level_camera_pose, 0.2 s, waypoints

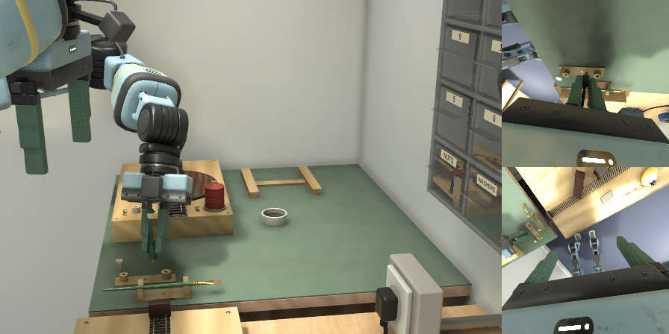R -211 198 682, 0 100 0, -13 0 -99, 110. L -167 462 987, -6 90 -44, 99 1 -13, 13. Base. Camera 1316, 0 31 95, 100 0 0
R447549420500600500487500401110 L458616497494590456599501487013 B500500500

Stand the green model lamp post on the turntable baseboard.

R447549421 L452610517494590456599500487008
